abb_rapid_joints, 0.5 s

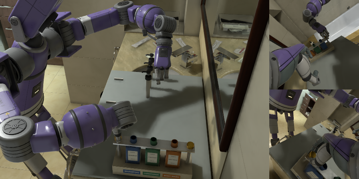R joints 116 36 -92 88 124 -76 -75, 469 -63 179, 0 0 -100, -53 85 0, 25, tips 15 26 124, 24 66 125, 6 66 125, -10 40 66. L joints 130 60 -92 95 118 -68 -37, 519 204 277, 0 1 -100, -35 94 1, 32, tips 16 -15 109, 16 -79 109, 6 -44 74, -10 -40 66. Torso joints 412. Base. Camera 826 -669 921, -34 72 -60, 90 43 0
T_ROB_R: MoveAbsJ [116.4,36.0,-91.7,88.3,124.4,-76.1,-74.9], vmax, fine, tool0;
T_ROB_R: g_MoveTo 24.9;
T_ROB_R: Set_thumb [15.2,26.3,123.9];
T_ROB_R: Set_index [23.7,66.3,125.3];
T_ROB_R: Set_middle [6.5,66.1,125.3];
T_ROB_R: Set_ring [-10.4,40.4,65.9];
T_ROB_L: MoveAbsJ [129.5,59.6,-92.1,94.6,118.2,-67.7,-37.4], vmax, fine, tool0;
T_ROB_L: g_MoveTo 32.0;
T_ROB_L: Set_thumb [15.8,-14.6,108.6];
T_ROB_L: Set_index [15.6,-79.4,108.9];
T_ROB_L: Set_middle [6.2,-43.7,74.5];
T_ROB_L: Set_ring [-10.0,-40.1,66.0];
Set_torso [412.2];
Set_base [0.0,0.0,0.0];

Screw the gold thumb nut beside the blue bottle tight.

T_ROB_R: MoveAbsJ [117.9,39.4,-93.7,93.2,123.1,-68.6,-65.4], vmax, fine, tool0;
T_ROB_R: g_MoveTo 5.8;
T_ROB_R: Set_thumb [15.7,34.3,122.7];
T_ROB_R: Set_index [23.0,60.2,124.6];
T_ROB_R: Set_middle [6.5,60.1,124.3];
T_ROB_R: Set_ring [-10.4,40.4,63.9];
T_ROB_L: MoveAbsJ [129.7,59.6,-92.1,94.6,118.2,-67.7,-37.3], vmax, fine, tool0;
T_ROB_L: g_MoveTo 32.2;
T_ROB_L: Set_thumb [15.7,-14.5,108.7];
T_ROB_L: Set_index [15.4,-79.3,108.6];
T_ROB_L: Set_middle [6.1,-43.7,74.4];
T_ROB_L: Set_ring [-10.0,-40.1,65.3];
